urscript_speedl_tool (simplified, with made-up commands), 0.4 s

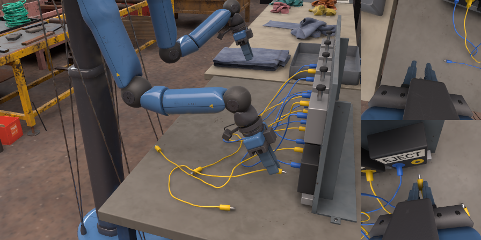R 239 602 859, 46 87 -18, -37 0 -93, 13. L 286 510 1583, 36 93 -11, -29 0 -96, 24. Base. Camera 681, -2 46 89, 100 4 0

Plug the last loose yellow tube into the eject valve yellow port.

right: speedl(in_tool([0.042, -0.002, 0.033, 0.00, 0.00, 0.00]), a=5)
right: rq_move(255)
left: speedl(in_tool([0.000, 0.000, 0.000, 0.00, 0.00, 0.00]), a=5)
left: rq_move(190)
set_base([0.000, 0.000, 0.000])
